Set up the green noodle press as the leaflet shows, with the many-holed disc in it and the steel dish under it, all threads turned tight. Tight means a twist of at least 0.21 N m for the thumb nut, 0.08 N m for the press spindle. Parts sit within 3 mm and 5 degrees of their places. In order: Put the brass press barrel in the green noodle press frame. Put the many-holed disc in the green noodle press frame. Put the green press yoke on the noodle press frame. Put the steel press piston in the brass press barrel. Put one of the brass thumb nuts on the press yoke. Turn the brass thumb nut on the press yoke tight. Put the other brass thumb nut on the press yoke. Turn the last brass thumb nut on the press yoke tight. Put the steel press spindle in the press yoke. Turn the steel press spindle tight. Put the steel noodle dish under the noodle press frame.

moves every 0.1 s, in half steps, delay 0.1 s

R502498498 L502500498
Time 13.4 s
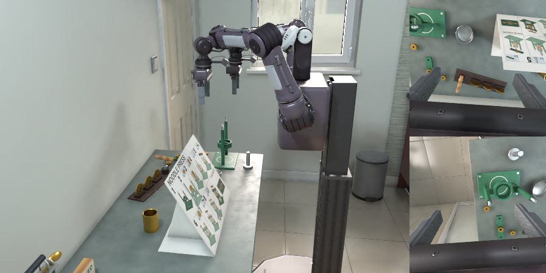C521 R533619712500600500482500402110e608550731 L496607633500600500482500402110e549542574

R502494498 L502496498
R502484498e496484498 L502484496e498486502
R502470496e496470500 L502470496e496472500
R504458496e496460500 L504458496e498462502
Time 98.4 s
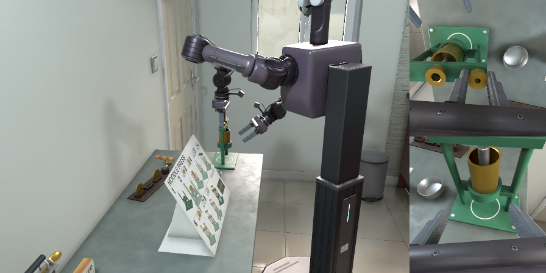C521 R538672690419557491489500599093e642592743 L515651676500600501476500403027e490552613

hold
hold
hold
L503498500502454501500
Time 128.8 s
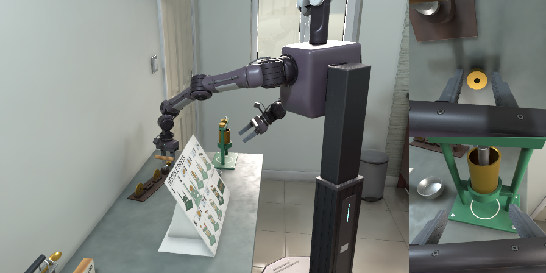C521 R538672689419557491489500599093e642592743 L447704685500600500416500555042e494595639

L504496498502500501460
L504496498502500501460
L504496498500500500460
hold
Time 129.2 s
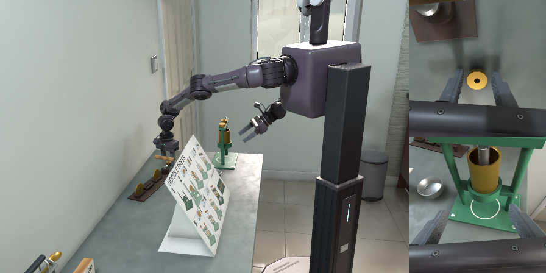C521 R538672690419557491489500599093e642592743 L447704685500600501416500555042e493595638

hold
L505498497499500502469
hold
hold
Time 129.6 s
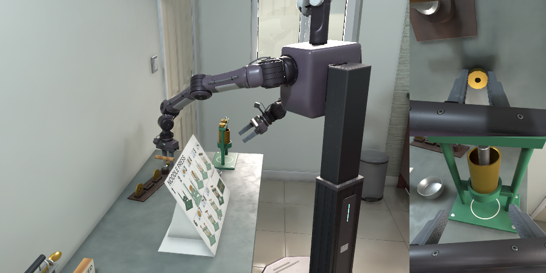C521 R538672690419557491489500599093e642592743 L447704685500600500416500555027e494595639

R504500498 L505496497
R508506491 L504486498
R512514482e505528494 L504470498
R521528471e513548490 L507444498500498500500e487460487
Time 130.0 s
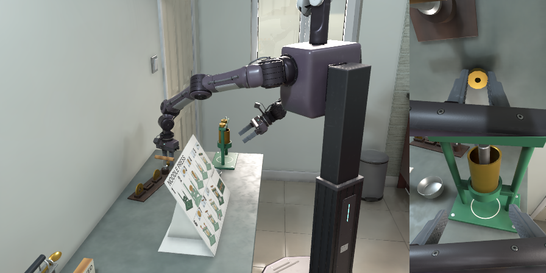C521 R539673688419557491489500599093e643595742 L447702685500600500416500555027e492593637

R526536465e516558484 L515422504500496500500
R523530469e513550485 L539416519500484500500
R515518479e510536488 L564422535500472500500
R509510489 L581430549500466500500
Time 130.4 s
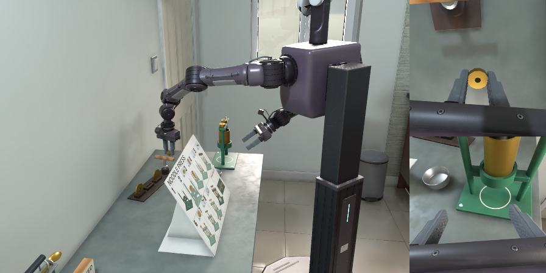C521 R543680682419557491489500599093e646605739 L453686688499600500412499547027e489581631

L589436555500462497500
L592440558500460497500
L592440558500460500500e509476533
Re497498500 L592440555500460500500e516462544
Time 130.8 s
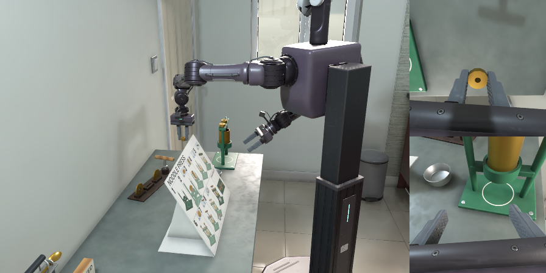C521 R543681681419557491489500599093e646606739 L472673701500600500402500520027e489577634

L592440555500460500500e522448552
R504498498 L592440555500460500500e527456556
L592440555501458498500e533456558
L592440555500458497500e540450559
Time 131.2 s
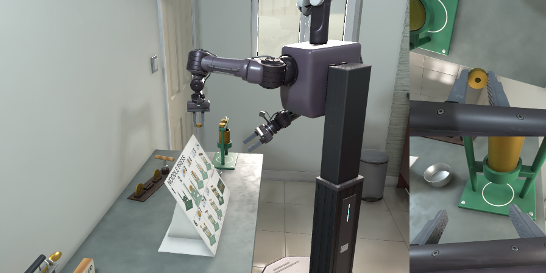C521 R544681681419557491489500599093e646606739 L491660713499600500401499489027e494566644

L591438557500460500500e547452562
L591440557500460500500e551460560
L589442553501460498500e555460559
L580448548501464498500e553470552
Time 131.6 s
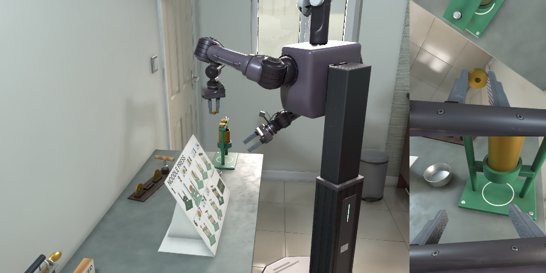C521 R544681681419557491489500599093e646606739 L511647726500600500409500460027e505555656

L566456539500470500500e550478544
L546470525500480500500e541480532
L527480514500488500500e528486520
L513490506501494498500
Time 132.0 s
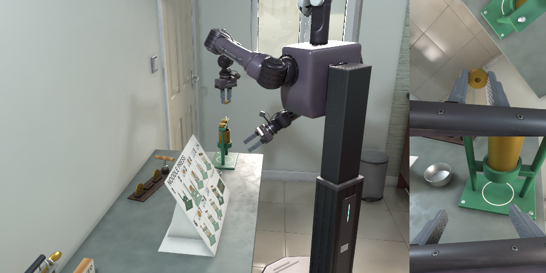C521 R544681681418557491489500599093e646606739 L524639734500600500418500443027e513551662

hold
hold
hold
hold
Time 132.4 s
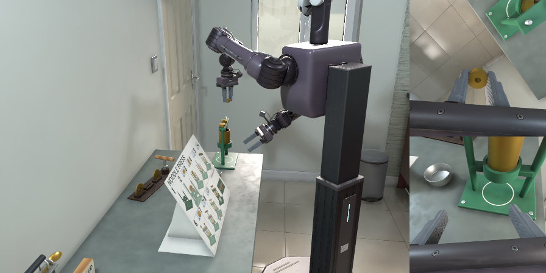C521 R544681681419557491489500599093e646605739 L524638735500600500419501441027e513551662

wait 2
R500498497 L500500497
hold
R500500497
hold
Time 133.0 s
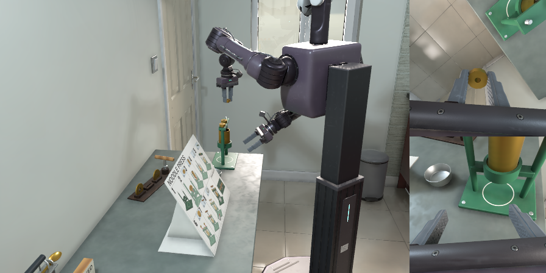C521 R543681681418557491489500599093e646606739 L524638735500600500419500441027e513551662

hold
B497503500
B488510499
B476521498
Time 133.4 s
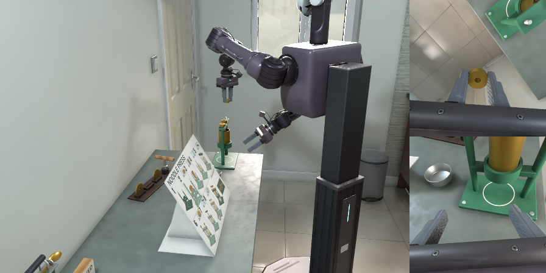C521 R543681680418557491489501599093e645606736 L524639733500600500419500441027e513551660

B466529498
R498496483 B461533498
B462532498
B470526498
